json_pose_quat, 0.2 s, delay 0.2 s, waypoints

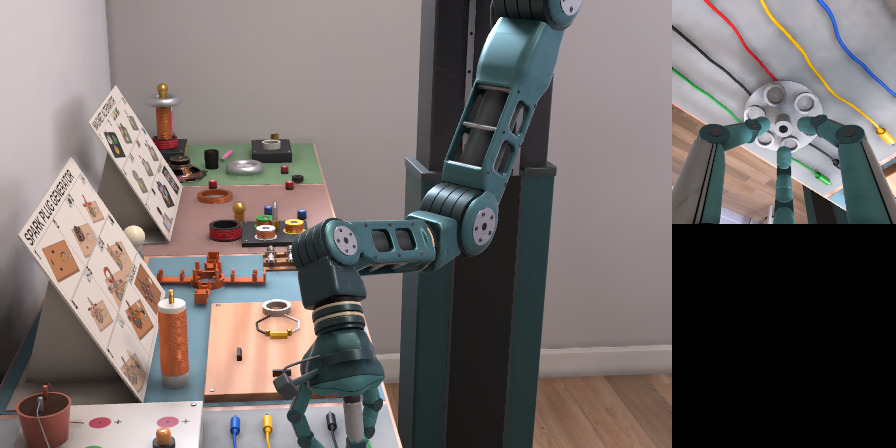R 399 -343 844, 0 0 -100, -100 -9 0, 38, tips 0 -28 152, 23 14 152, -24 14 152. Base. Camera 1396 -551 1470, -93 19 -31, 19 98 1
{"arm": {"position": [0.399, -0.343, 0.844], "rotation": [0.001, -0.738, 0.675, 0.000], "gripper": 0.038, "thumb": [0.000, -0.028, 0.152], "index": [0.023, 0.014, 0.152], "middle": [-0.024, 0.014, 0.152]}, "base": [0.000, 0.000, 0.000]}

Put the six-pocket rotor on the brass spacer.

{"arm": {"position": [0.399, -0.343, 0.829], "rotation": [0.002, -0.738, 0.675, 0.001], "index": [0.024, 0.014, 0.152]}, "base": [0.001, 0.000, 0.000]}
